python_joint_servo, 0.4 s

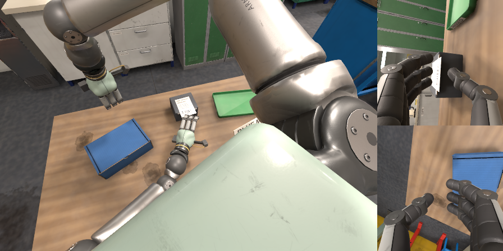R joints 113 17 -117 93 -64 5 -15, 616 -78 257, 27 1 -96, -96 -1 -27, 20, tips 0 -20 145, 23 18 146, 0 18 146, -23 18 146. L joints 24 0 -89 78 26 -13 34, 425 -324 88, 56 -81 -18, -20 7 -98, 24, tips 0 22 145, 23 -20 146, 0 -20 146, -23 -20 147. Torso joints 806. Base. Head -39 57. Camera 109 -45 719, 42 -34 -84, -63 -78 0
right.servo_j([1.970, 0.299, -2.048, 1.632, -1.119, 0.087, -0.256])
right.gripper.move(0.020)
right.move_thumb(0.000, -0.020, 0.145)
right.move_index(0.023, 0.018, 0.146)
right.move_middle(0.000, 0.018, 0.146)
right.move_ring(-0.023, 0.018, 0.146)
left.servo_j([0.424, -0.007, -1.558, 1.363, 0.460, -0.223, 0.591])
left.gripper.move(0.024)
left.move_thumb(0.000, 0.022, 0.145)
left.move_index(0.023, -0.020, 0.146)
left.move_middle(0.000, -0.020, 0.146)
left.move_ring(-0.023, -0.020, 0.147)
torso.move(0.806)
base.move(0.000, 0.000, 0.000)
head.move(-0.680, 1.003)

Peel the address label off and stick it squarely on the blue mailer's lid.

right.servo_j([1.970, 0.300, -2.048, 1.633, -1.119, 0.087, -0.256])
right.move_thumb(0.000, -0.019, 0.145)
right.move_index(0.023, 0.019, 0.146)
right.move_middle(0.000, 0.018, 0.147)
left.servo_j([0.467, -0.065, -1.541, 1.220, 0.431, -0.148, 0.645])
head.move(-0.677, 1.002)
